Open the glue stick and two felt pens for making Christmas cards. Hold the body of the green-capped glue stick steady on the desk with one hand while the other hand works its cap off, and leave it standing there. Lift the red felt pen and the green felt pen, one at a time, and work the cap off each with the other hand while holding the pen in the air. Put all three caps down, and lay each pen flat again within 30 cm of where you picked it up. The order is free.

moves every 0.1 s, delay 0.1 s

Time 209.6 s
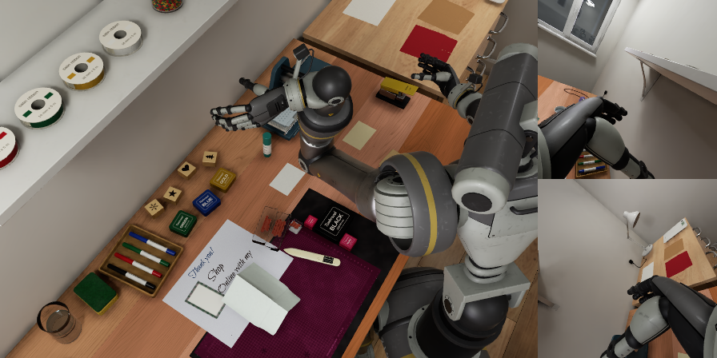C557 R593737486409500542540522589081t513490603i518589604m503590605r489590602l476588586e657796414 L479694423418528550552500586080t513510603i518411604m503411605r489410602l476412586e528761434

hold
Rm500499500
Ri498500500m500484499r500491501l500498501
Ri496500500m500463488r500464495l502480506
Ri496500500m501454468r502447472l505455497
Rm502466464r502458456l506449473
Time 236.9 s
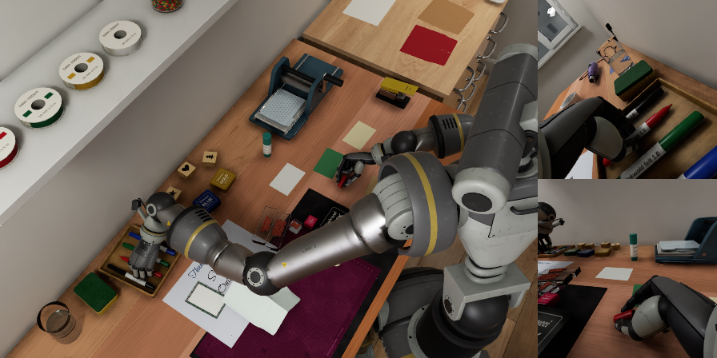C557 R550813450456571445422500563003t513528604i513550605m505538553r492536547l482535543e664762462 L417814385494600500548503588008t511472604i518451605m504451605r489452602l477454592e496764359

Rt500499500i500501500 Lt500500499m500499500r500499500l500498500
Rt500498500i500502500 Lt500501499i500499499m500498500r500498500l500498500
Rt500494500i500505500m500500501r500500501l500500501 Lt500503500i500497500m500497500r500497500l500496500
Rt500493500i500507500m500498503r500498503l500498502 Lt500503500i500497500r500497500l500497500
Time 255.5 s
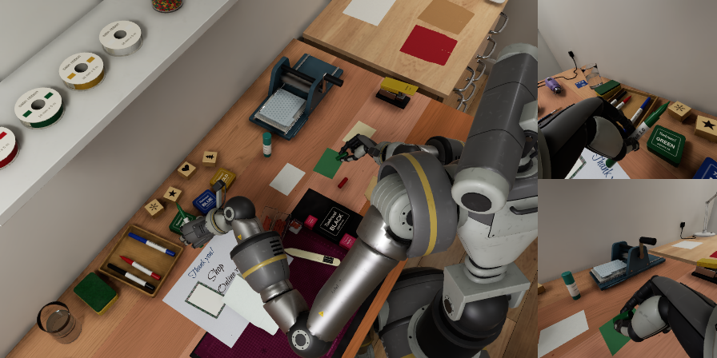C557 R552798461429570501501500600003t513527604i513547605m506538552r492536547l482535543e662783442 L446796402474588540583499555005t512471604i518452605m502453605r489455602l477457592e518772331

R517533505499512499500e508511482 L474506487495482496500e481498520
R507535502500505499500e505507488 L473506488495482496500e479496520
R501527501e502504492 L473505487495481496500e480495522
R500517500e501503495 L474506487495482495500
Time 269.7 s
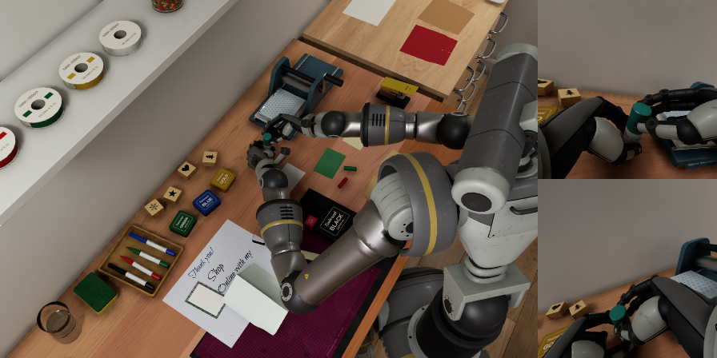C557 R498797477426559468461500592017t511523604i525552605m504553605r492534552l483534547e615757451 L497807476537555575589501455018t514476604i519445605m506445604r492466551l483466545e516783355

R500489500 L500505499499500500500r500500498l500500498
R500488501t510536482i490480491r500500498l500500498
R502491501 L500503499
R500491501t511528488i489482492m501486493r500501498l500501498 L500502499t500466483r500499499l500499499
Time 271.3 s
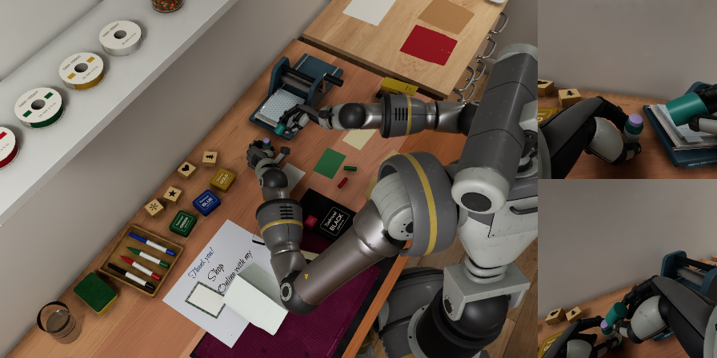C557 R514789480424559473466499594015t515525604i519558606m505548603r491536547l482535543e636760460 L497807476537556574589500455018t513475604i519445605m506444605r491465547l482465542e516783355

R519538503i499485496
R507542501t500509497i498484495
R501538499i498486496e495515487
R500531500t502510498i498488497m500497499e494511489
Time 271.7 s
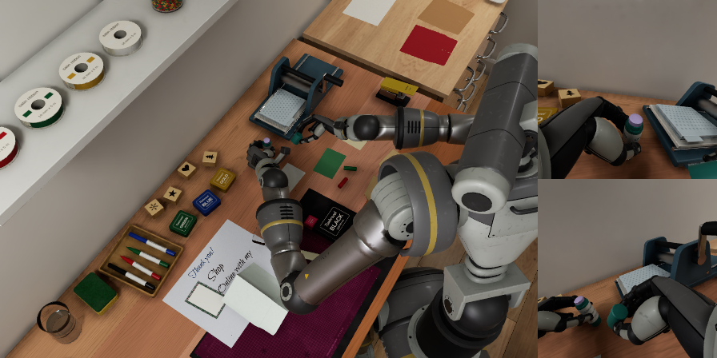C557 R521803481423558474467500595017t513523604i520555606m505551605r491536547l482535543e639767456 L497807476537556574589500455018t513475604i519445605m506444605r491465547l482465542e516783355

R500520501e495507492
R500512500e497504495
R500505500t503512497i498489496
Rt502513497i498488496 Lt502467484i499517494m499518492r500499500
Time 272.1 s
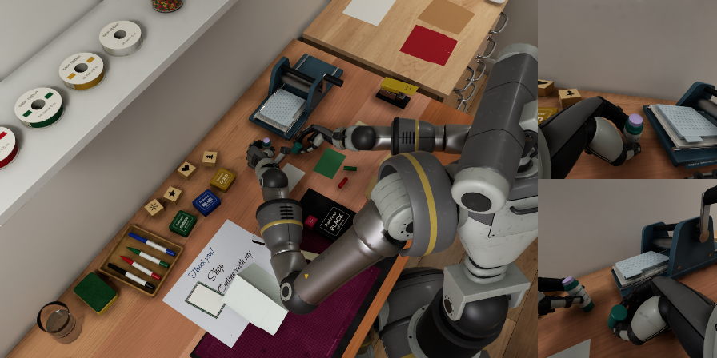C557 R521812480423558473467500595017t514522605i520555606m505549604r491536547l482535543e637770453 L497807476537556574590500455018t512475604i519445605m506444605r491465547l482465542e516783355

R500503500500501499500t501515496m500499499
Ri498487496m500498499
Rm500499499
R500501500500500500500t500515496
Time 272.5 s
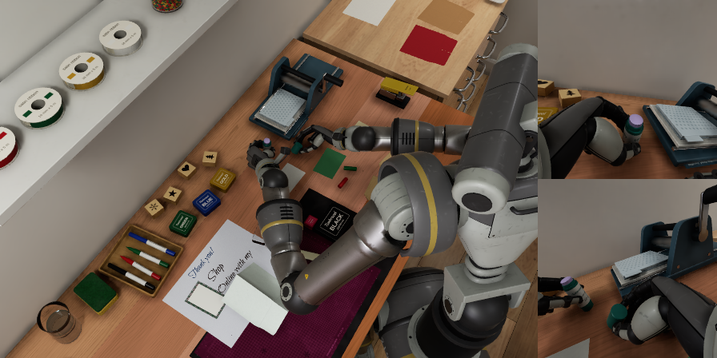C557 R521812480423558474468500595016t514523604i520555606m505549604r491536547l482535543e637771452 L497807476537556574590500455018t512475604i520445605m507444605r491464547l482465542e516783355

Lm497519491
hold
hold
R500500500
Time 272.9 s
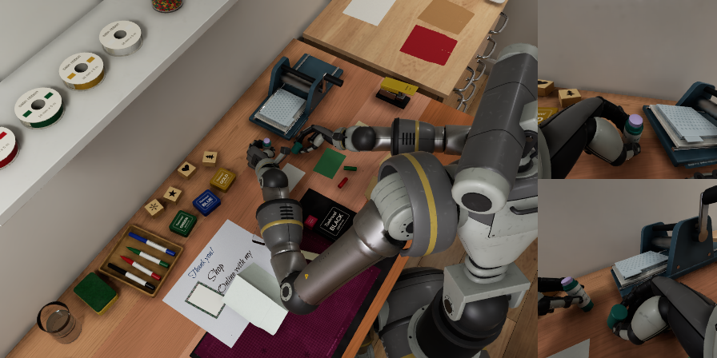C557 R521812480423558474468500595017t514523604i519555606m505549603r491536547l482535543e638771452 L497807476537556574589500455018t512475604i520445605m505444605r491464547l482465542e516783355

L500501500
hold
hold
hold
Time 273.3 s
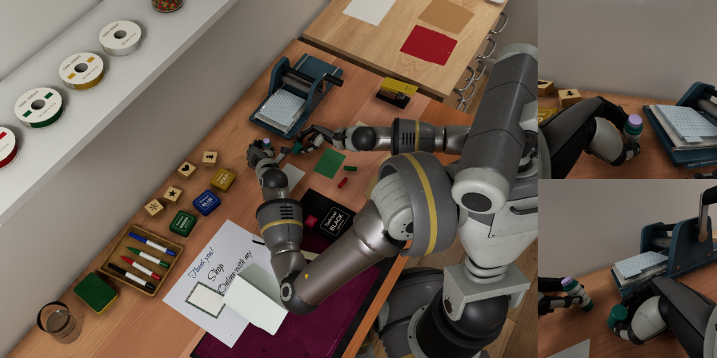C557 R521812480423558474468500595017t513523604i519555606m505549603r491536547l482535543e638771452 L497807476537556574589500455018t512475604i520445605m505444605r491464547l482465542e516783355

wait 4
Rt500508498i499492498m500499500 L500501501497500500500t503470486i498515494m499517492
Rt500501500i500499500m500499500 L500501502494500500500t502474489i498513496m499515494
Rt500499500i500501500m500501500 L500501503493500500500t502477491i498511496m500513494
L500502503493500500500t501479492i498509497m501512495
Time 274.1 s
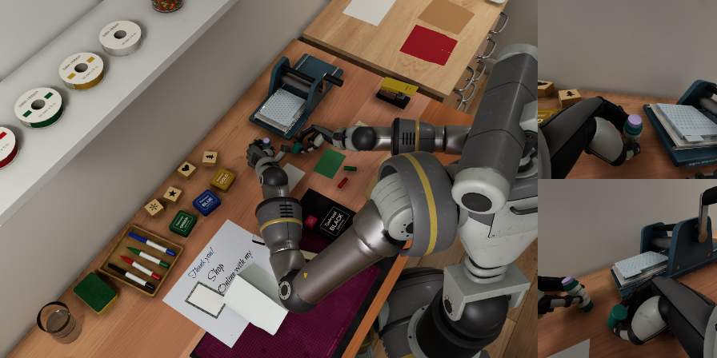C557 R521812480423558474468500595018t513522605i519555606m505549604r491536547l482535543e638771452 L497807476537559572589499455018t512475604i521445605m504444605r491464547l482465542e515782356

Rt500499500i500501500m500502500 Lt501481493
Rm500502500 Lt501482494i499509497
Rt500496499i499504499m500505500 Lt501483495i499508498m499511496
Rt500493500i500508499m500510501r500499503l500498502 Li499507498
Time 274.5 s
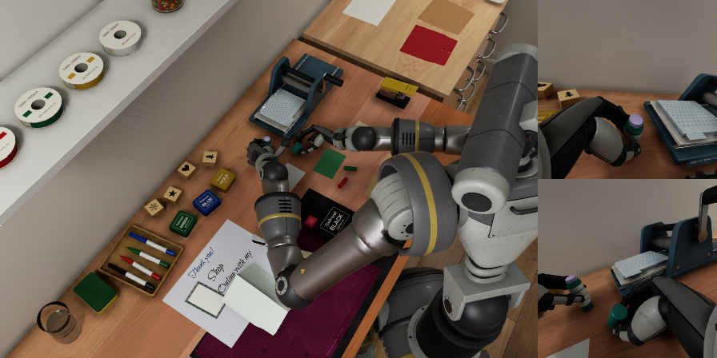C557 R521812480423558474468500595021t513521605i520557606m505551604r491536547l482535543e638771452 L497807477537563568589496455019t512476604i521445605m506444604r491464547l482465542e513782358

Rt500491500i500510499m500513501l500499502 Lt501483495m499510496
Rt500494500i501506500m500510501r500499506l501498505
Rl500500503
R501499500m500503500l500500502 Lt501487497i499505499m500507498
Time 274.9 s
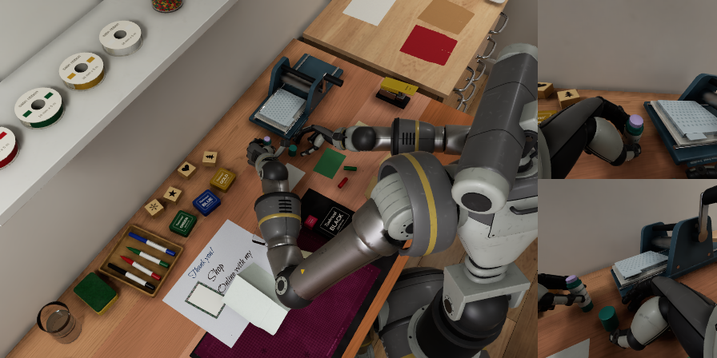C557 R521812480423558474468500595041t513512604i520567605m505565605r491534552l482533547e638771452 L497807477537563568589496455019t512476604i521445605m505444604r491464547l482465542e513781358

R508494503r500500502l500500501 Lt500496499i500502499m500502499
R517487507l500500501 L500501500t500500499i500499500m500499500
R524476509l500500501 Lt500501500
R528468509r500500501l501500501 Li500499500m500499500
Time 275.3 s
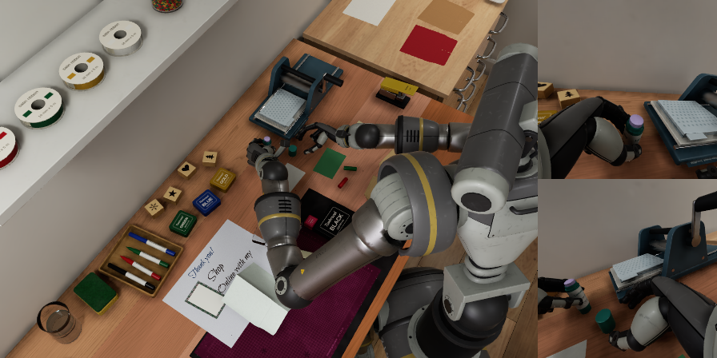C557 R526808482423558474468500595043t513511604i520567606m505567605r491534554l481533548e645769456 L497807477537563568589496455022t513478604i521444605m505443604r491464547l482465542e513782358

R528463509t500501500e533478521 Lt500501500i500499500m500499500
R526464509 Lt500502500i500497500m500497500
R520471507l500500501 Lt500507500i500493500m500493500r500500501l500501502
R513481504 Lt500509500i499491500m500491501r500501503l500501503
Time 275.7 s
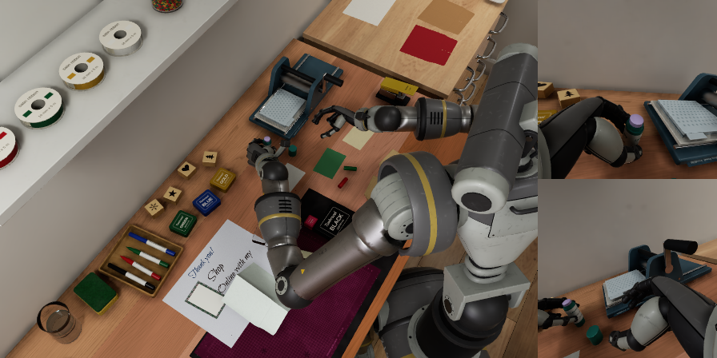C557 R538793486423558474468500595042t513512604i520567606m505567605r491534555l482533549e658760464 L497807477537563568589496455026t513480604i521442605m505440604r491464547l482465543e513782358

R506490502 Lt500507500m500494501l500501505
L499499498m500498500r500501505l500500503
L494495489l500500502
L488488478r500500503l500500501
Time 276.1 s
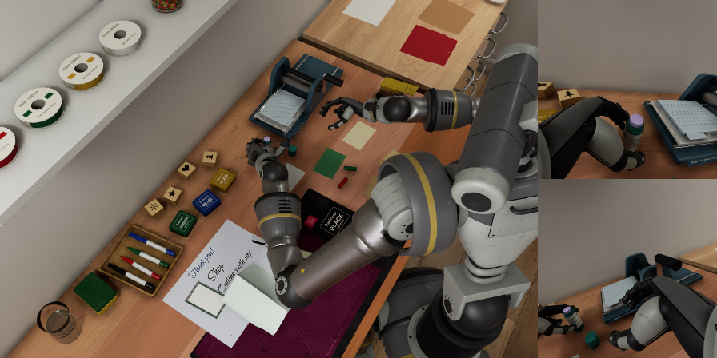C557 R540789487423558474468500595042t513512604i520567606m505567605r491534555l482533550e659759464 L496807476537563568589496455041t512488604i520434605m505433605r491465552l481466547e513781356

L485474472502500500500l500500501
L485462471504500500500r500500502l501500501
L487456472505500500500l501500501
L488457475506500500500
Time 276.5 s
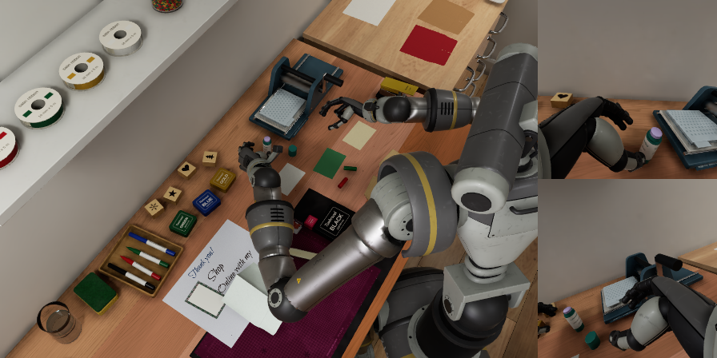C557 R540789487423558474468500595042t513512604i520567606m505567605r491534555l482533550e659759464 L491797466536561570590497456042t512488604i520434605m505434605r491465554l481466548e509774347

L491465481505500500500r500501501l500500501e491476476
L494476486503501499500e493481484
L497487493e497491492
L498496498501500500500l500501501e500498498
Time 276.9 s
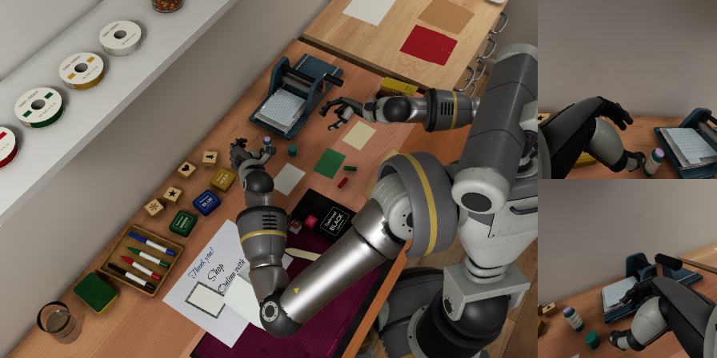C557 R540789487423558474468500595042t513512604i520567606m505567605r491534555l482533550e659759464 L487782457537556574589500455042t512488604i520434605m505434605r492466556l482466549e505764337

hold
hold
Ll501500500
hold
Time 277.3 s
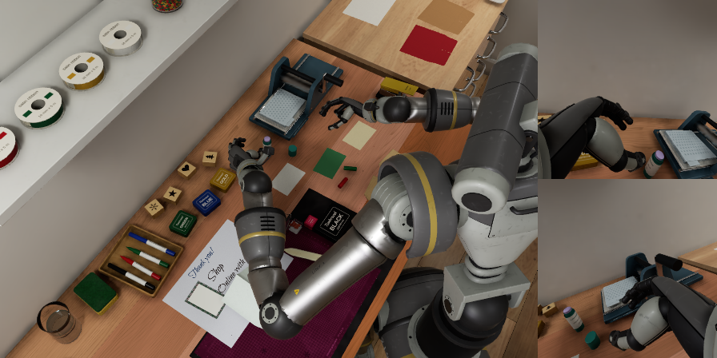C557 R540789487423558474468500595042t513512604i520567606m505567605r491534555l482533550e659759464 L486780457537556574589500455042t512488604i520434605m505434605r492466556l482467550e505763336

hold
hold
hold
hold
